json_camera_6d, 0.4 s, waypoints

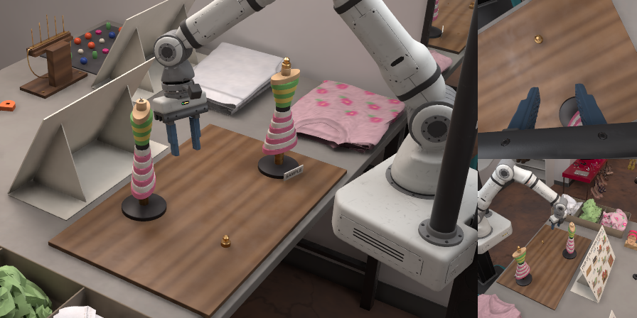R -118 -26 1770, 10 94 33, -83 26 -50, 44. Camera 1144, 4 -85 -52
{"arm": {"position": [-0.118, -0.026, 1.770], "rotation": [0.551, 0.224, -0.804, -0.829, 0.258, -0.496], "gripper": 0.044}}

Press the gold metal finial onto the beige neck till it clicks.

{"arm": {"position": [-0.046, 0.106, 1.796], "rotation": [0.465, 0.248, -0.850, -0.882, 0.211, -0.421], "gripper": 0.044}}
